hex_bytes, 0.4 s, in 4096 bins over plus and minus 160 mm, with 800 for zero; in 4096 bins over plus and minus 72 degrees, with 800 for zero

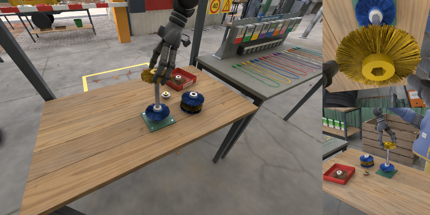R -23 252 495, -42 89 -17, 27 -6 -96, 114, tips 0 -69 177, 15 73 178, -15 61 179. Camera 535, 0 68 73, 100 0 0

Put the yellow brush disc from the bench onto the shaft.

8D47F099D800800800591800800800800800800800800800
